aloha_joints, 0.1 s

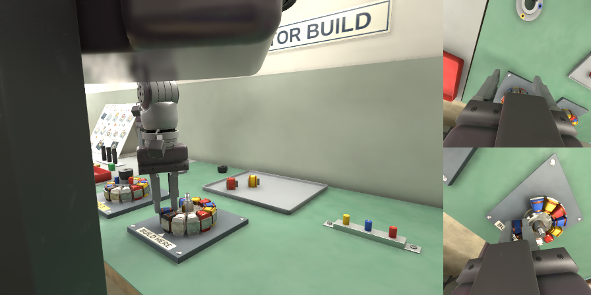R joints -42 42 53 98 1 -12 18, 239 -30 56, 0 0 -100, 40 -92 0, 23. L joints -10 66 22 52 0 41 -9, 562 106 110, 0 0 -100, -32 -95 0, 71. Torso joints 856. Base. Camera -258 -197 259, 98 10 -17, 9 -100 -2
[-0.166, 1.144, 0.384, 0.899, -0.005, 0.718, -0.155, 0.76, -0.731, 0.725, 0.918, 1.711, 0.010, -0.212, 0.311, 0.25, 0.856, 0.000, 0.000, 0.000]

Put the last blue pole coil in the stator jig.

[-0.166, 1.144, 0.384, 0.899, -0.005, 0.718, -0.155, 0.76, -0.730, 0.732, 0.919, 1.705, 0.005, -0.213, 0.315, 0.15, 0.856, 0.000, 0.000, 0.000]
